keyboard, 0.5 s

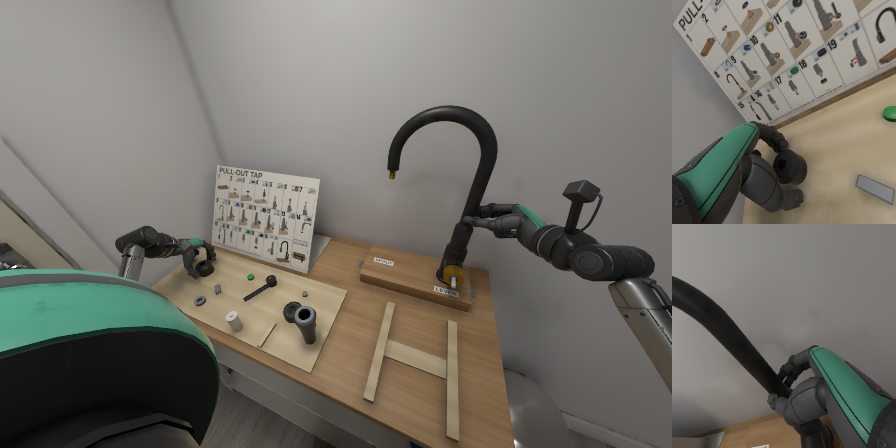R 294 306 418, -68 40 61, 66 -1 75, 19, tips 23 31 123, 23 66 125, 6 64 125, -10 43 56, -22 42 51. L -458 515 508, 0 100 0, -15 0 -99, 64, tips 15 -7 124, 23 -86 126, 6 -86 125, -10 -40 67, -21 -39 59. Base. Head 32 31. Camera 1340, -3 59 81, 100 5 0

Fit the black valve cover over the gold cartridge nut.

R> x15 thumb -1 -1 1 L> x14 thumb 0 -8 0 index 0 9 0 middle 0 9 0
